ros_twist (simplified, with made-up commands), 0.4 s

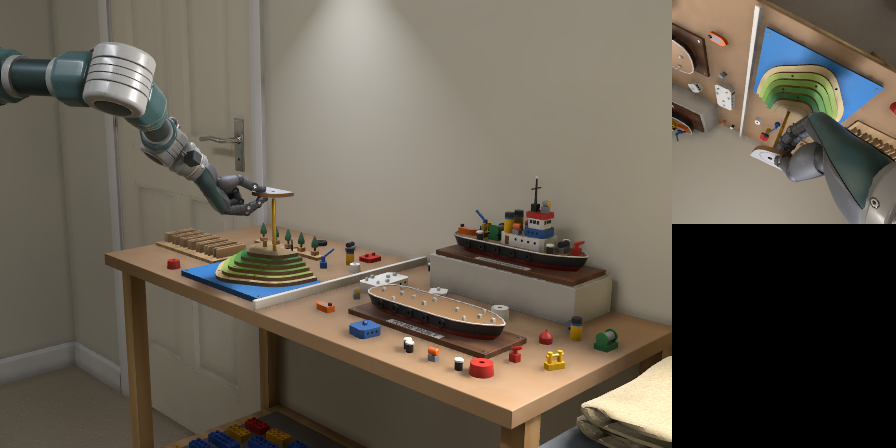R 550 -418 982, 90 -43 -4, -4 1 -100, 1, tips 15 39 123, 23 55 125, 7 55 125, -10 43 56, -22 42 51. Base. Camera -659 -1551 1279, 77 60 -21, 61 -79 0

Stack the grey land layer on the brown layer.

twist: {linear: {x: -0.002, y: 0.000, z: -0.028}, angular: {x: 0.01, y: 0.01, z: 0.01}}
gripper: {position: 0.000}
thumb: {thumb_x: 0.000, thumb_y: 0.000, thumb_z: 0.000}
index: {index_x: 0.000, index_y: 0.000, index_z: 0.000}
middle: {middle_x: 0.000, middle_y: 0.000, middle_z: 0.000}
ring: {ring_x: 0.000, ring_y: 0.000, ring_z: 0.000}
little: {little_x: 0.000, little_y: 0.000, little_z: 0.000}
cmd_vel: {linear: {x: 0.000, y: 0.000}, angular: {z: 0.000}}
